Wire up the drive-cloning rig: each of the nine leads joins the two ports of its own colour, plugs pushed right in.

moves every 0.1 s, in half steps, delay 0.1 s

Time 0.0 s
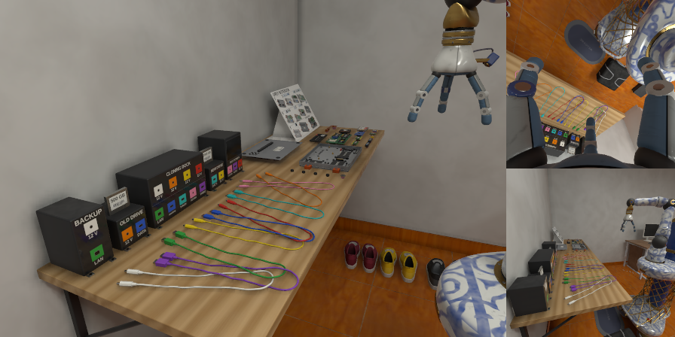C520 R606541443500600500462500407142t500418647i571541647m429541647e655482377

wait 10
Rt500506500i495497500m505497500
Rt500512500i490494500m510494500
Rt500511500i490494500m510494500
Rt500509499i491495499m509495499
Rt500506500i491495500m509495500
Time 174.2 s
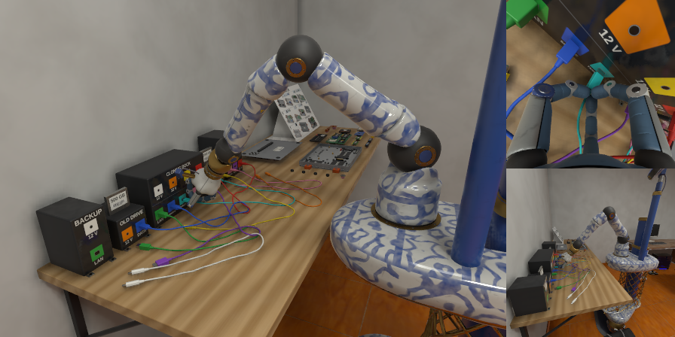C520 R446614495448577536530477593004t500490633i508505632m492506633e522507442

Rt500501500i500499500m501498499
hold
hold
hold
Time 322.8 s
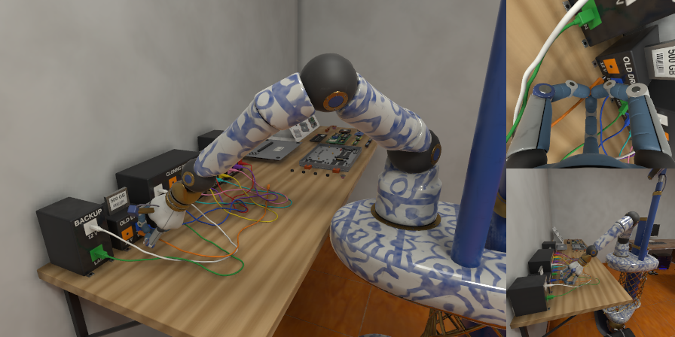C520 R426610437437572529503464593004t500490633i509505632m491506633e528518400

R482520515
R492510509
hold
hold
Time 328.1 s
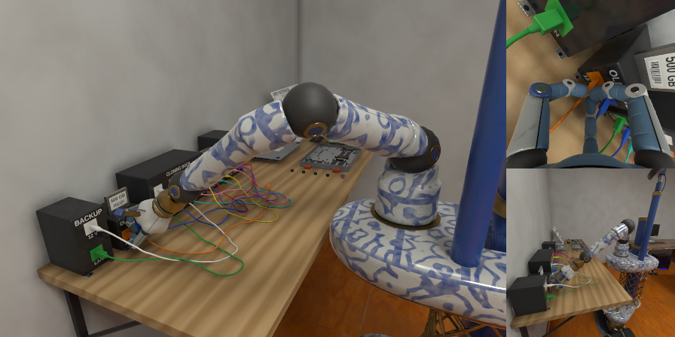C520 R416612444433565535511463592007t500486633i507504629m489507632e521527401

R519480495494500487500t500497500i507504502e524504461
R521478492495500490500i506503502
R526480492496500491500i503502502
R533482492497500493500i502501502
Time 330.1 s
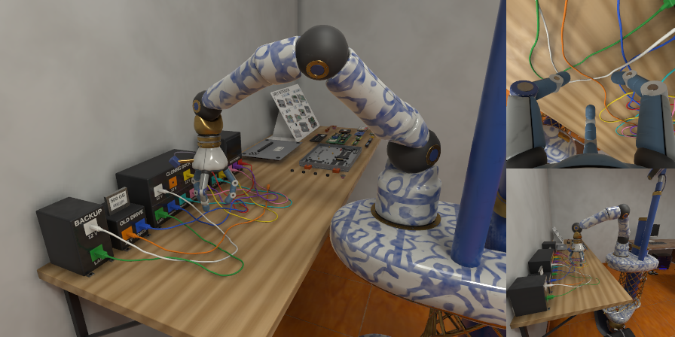C520 R468596454499599488522512597069t500458645i537522645m463521645e529504419

R558536531482510468500
R552550534483510471500
R541562532486508477500
R519564526492504486500
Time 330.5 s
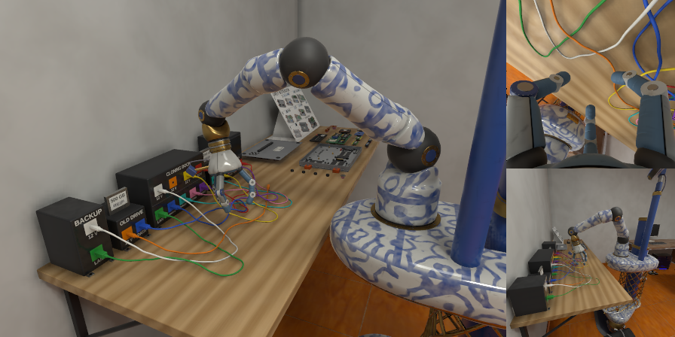C520 R482603460520595474532518593069t500458645i537522645m463521645e521510428

R502556520e477536500
R493544515
R494530510500500500500
R498516508
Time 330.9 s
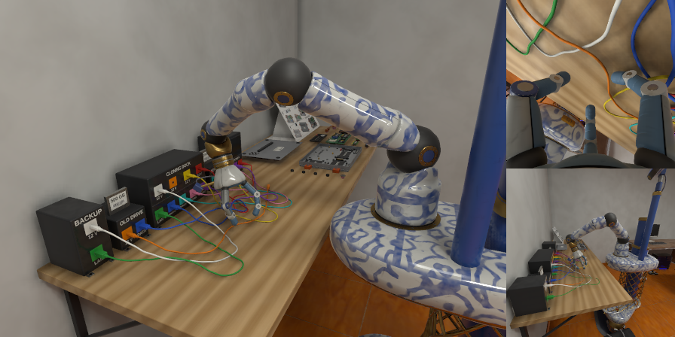C520 R484614464526592470535520592069t500458645i537522645m463521645e515518433

hold
hold
hold
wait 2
R497502501
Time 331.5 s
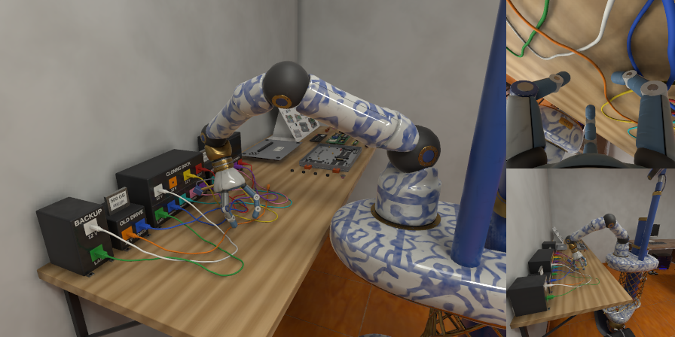C520 R484616465526592470535520591069t500458645i537522645m463521645e514519433

hold
R497502501
hold
hold
R498506503
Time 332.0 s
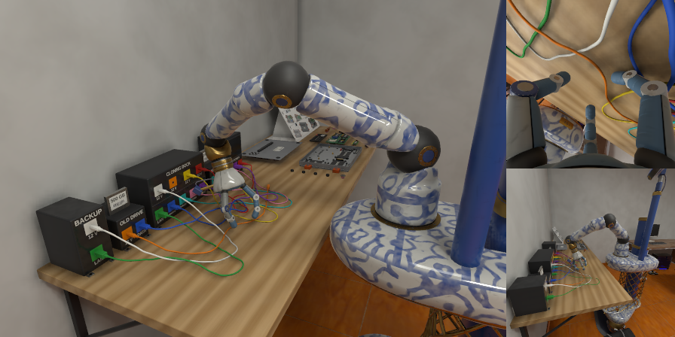C520 R484616465526592470535520591069t500458645i537522645m463521645e514519433

R498508503
hold
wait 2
R498506503
R499508502
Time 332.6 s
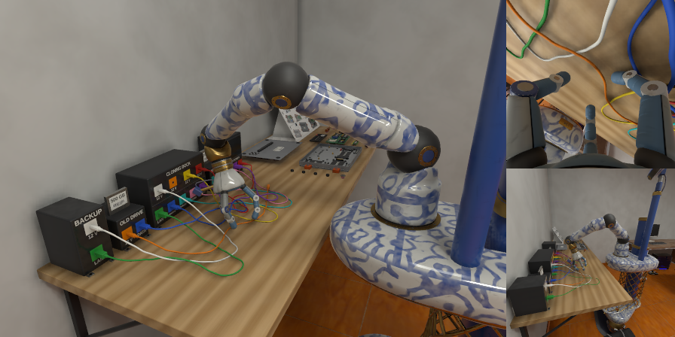C520 R484617465526592470535520591069t500458645i537522645m463521645e514520433

R499508502
hold
hold
R510504495
R520500486i502500501
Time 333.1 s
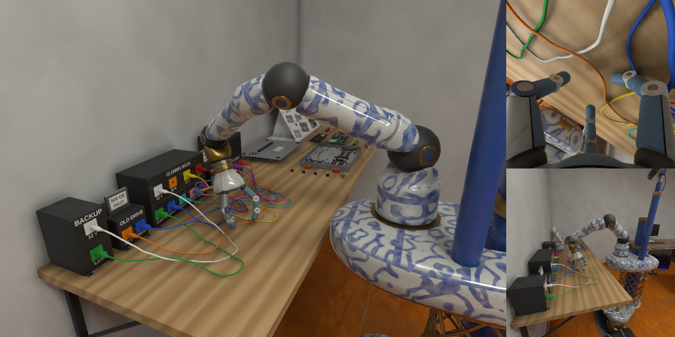C520 R484617465525592471535519592069t500458645i536521645m463521645e514520433

R531500477
R538502472
R543502468
R545502469e527472456
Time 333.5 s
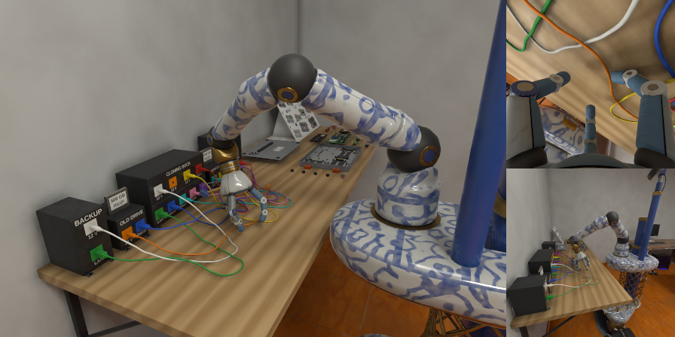C520 R490617460525592471535520592070t500458645i538521645m463521645e518515429

R545504469i499500500e529474457
R543504468e531472460
R544502466e534472464
R542502465e534474464
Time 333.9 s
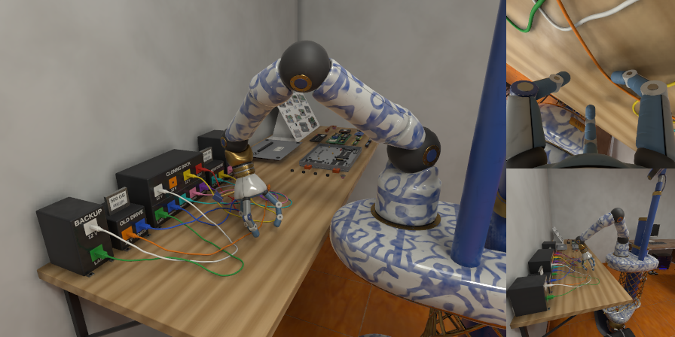C520 R500617452525592471535519592069t500458645i537521645m463521645e523509423

R537502462e534476464
R534502460e536476464
R529502457e536478464
R524502454e536480464
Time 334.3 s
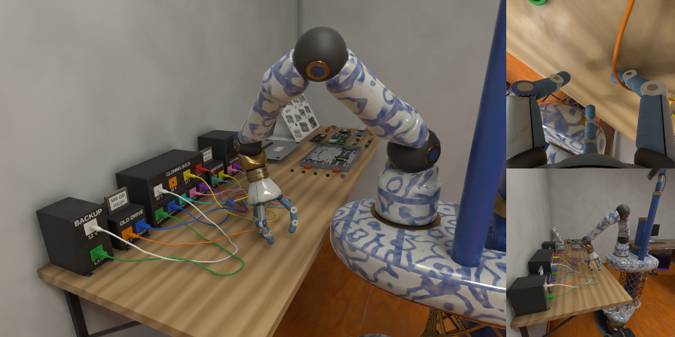C520 R509617443525592471535519592069t500458645i537521645m463521645e529504417

R520502449e536482464
R515502448e535484465
R511502451e533488469
R507502455i499501499e532490470
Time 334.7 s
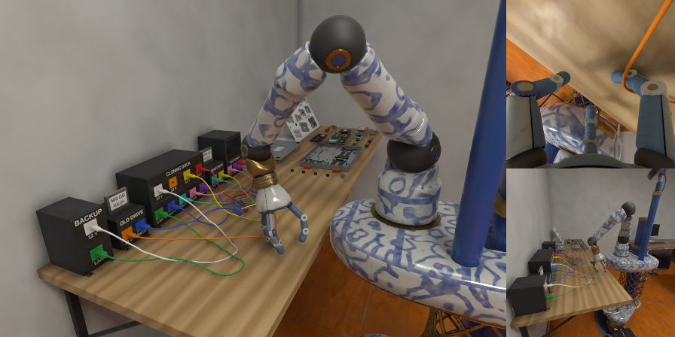C520 R514617432526592471535519592069t500458645i538521646m463521645e536500412

R507502455e529492471
R504502455e528494470
R499502455e527496472
R495504455e524498472
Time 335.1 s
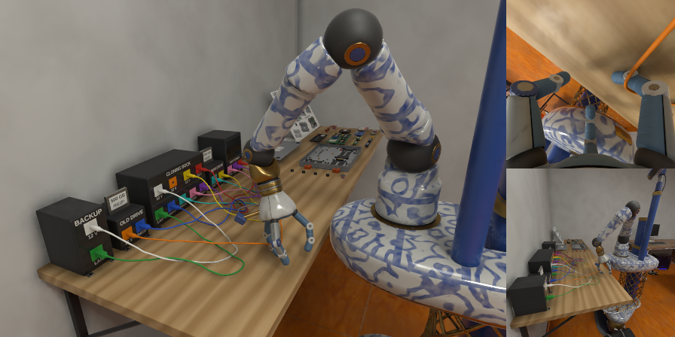C520 R516616421526592471535519592070t500458645i538522645m463521645e541499407

R492502455e521502473
R489502456
R487502459i498500501
R488502462i498499501
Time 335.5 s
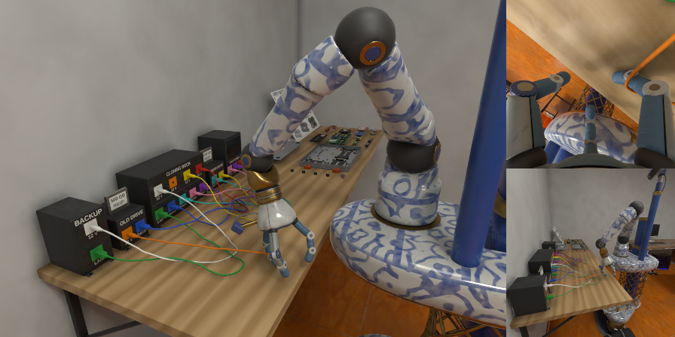C520 R514616410526592471535519592070t500458645i538522645m463521645e544499403

R491502469i497499501
R492502479
R495502490i497499500
hold
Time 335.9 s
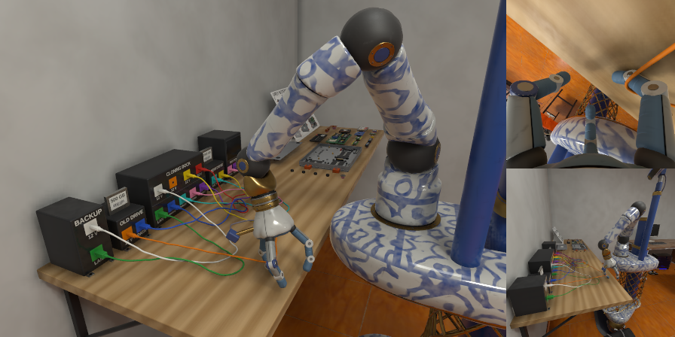C520 R512616403526592471535519592070t500458645i538522646m463521645e545499400

hold
hold
Ri497499499
hold
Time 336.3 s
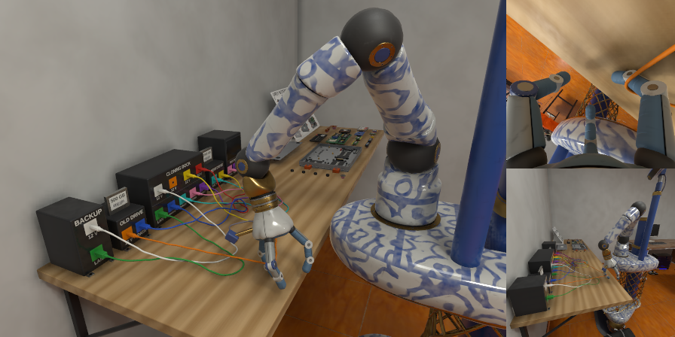C520 R512616403526592471535519592070t500458645i538522646m463521645e546499400

R500502500
R495502492
R489502484
R483502473
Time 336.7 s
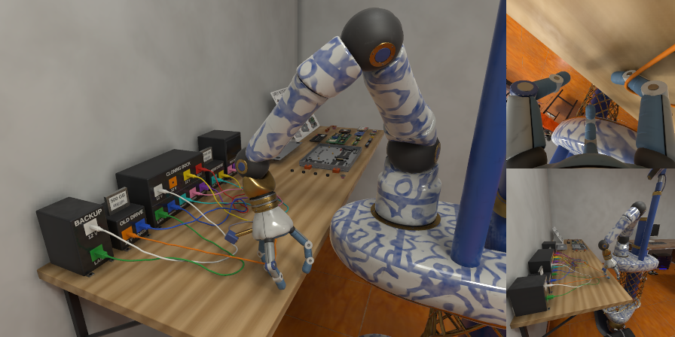C520 R511616402526592471535519592069t500458645i537521645m463521645e546499400

R479502466
R475502464e506518471
R476500462e506518471
R476500462i499500501
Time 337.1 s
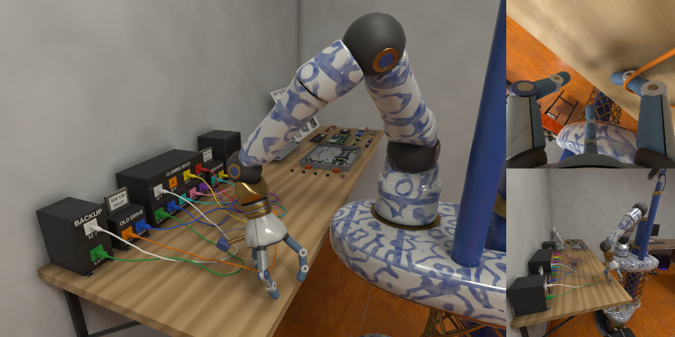C520 R507616394526592471535519592068t500458645i536521645m463521645e546502397

R476500462
R475502464i500500501
R477502465
R481500474
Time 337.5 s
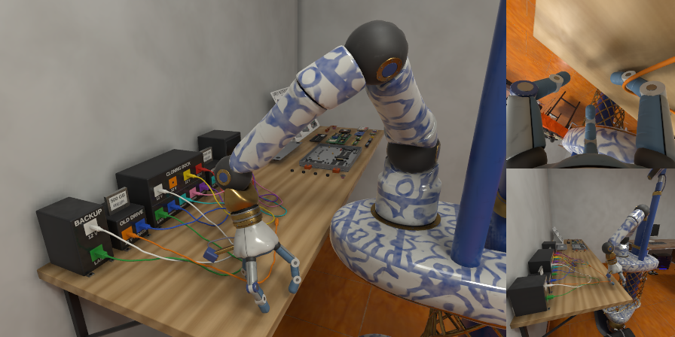C520 R502616385526592471535519592069t500458645i536521646m463521645e545504394

R485500486
R484498507i500500499
R477494526
R472490539i501500500
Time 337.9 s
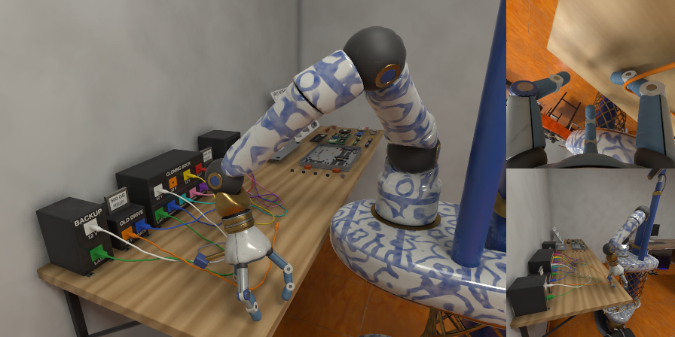C520 R498616381526592471535519592069t500458645i536521646m463521645e544506393

R471484541i501500500e487508502
R478468536
R486456531
R493450538507506500500
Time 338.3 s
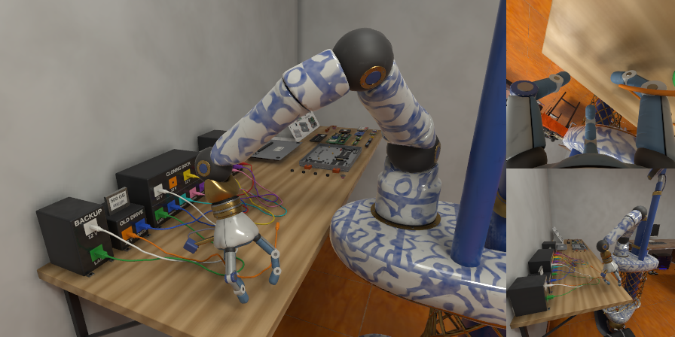C520 R493611389526592470535520591069t500458645i537521645m463521645e541506396

R500454547514510499500t500502497i498499497m503499497
R505470553521516501500t500506492i493496490m507496490
R508486556526520500500t500511489i490494488m510494488
R510496557528522501500t500512491i491495491m509494491e526504473
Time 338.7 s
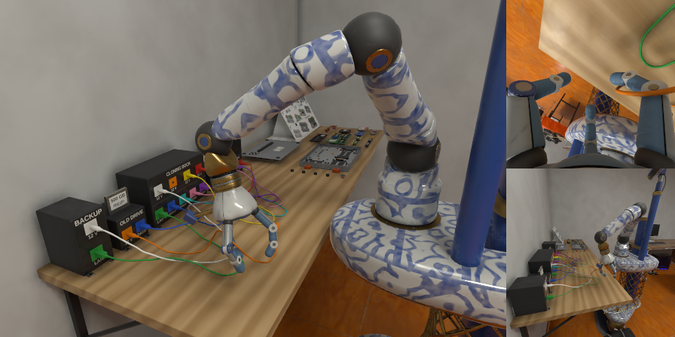C520 R492601398523595477542511590062t500460642i534519642m466520642e545500399

R508498556528524501500i491495495m509495495
R511498556527524502500i492495498m509495498
R510498557527522505500t500502499i489494499m510495499
R511502558527522505500t500502499i496497500m505497500
